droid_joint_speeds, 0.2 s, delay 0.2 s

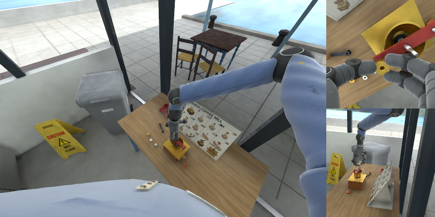R joints 89 10 -116 117 -66 -12 -11, 522 72 188, 0 1 -100, -91 -42 0, 11, tips 0 -18 158, 15 16 160, -15 16 160. Torso joints 897. Camera 131 19 947, 61 19 -77, 29 -96 0

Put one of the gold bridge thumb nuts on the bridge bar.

[0.00, -0.01, 0.00, -0.01, 0.00, 0.00, 0.01, 1.00, 0.000, 0.000, 0.000, 0.000, 0.000, 0.000, 0.000, 0.000, 0.000, 0.000]
